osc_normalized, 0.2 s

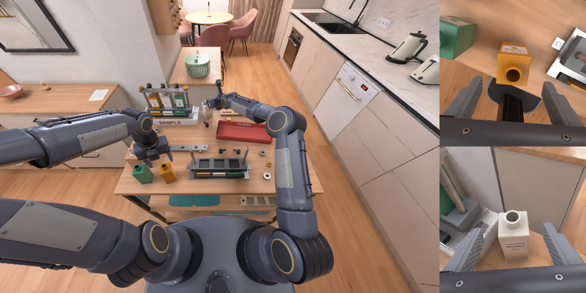R 785 53 157, 72 45 -53, 53 -85 0, 72. L 363 243 165, 0 0 -100, 37 -93 0, 72. Base. Head 0 53. Camera 47 1 683, 61 0 -80, 0 -100 0

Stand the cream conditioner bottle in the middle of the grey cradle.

[0.083, 0.058, -0.109, 0.000, -0.001, -0.014, -0.31, 0.000, 0.000, 0.000, 0.000, 0.000, 0.000, -0.31, 0.000, 0.000, 0.000, 0.000, 0.000]
